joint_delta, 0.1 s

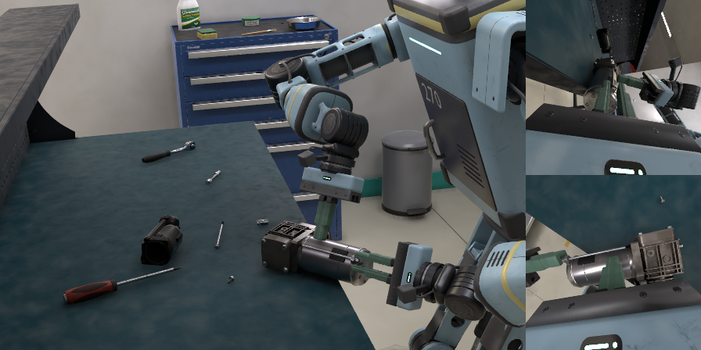R joints 90 10 -98 113 -134 75 62, 373 83 86, 32 30 -90, 71 -70 2, 0. L joints 20 66 -66 119 -120 -37 40, 320 181 66, 70 -71 1, -28 -26 92, 14. Torso joints 468. Base. Camera 655 1385 697, -13 -93 -34, -99 15 -5

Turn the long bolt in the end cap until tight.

R494498493488498494496500 L493499509501499501461486 B500500500
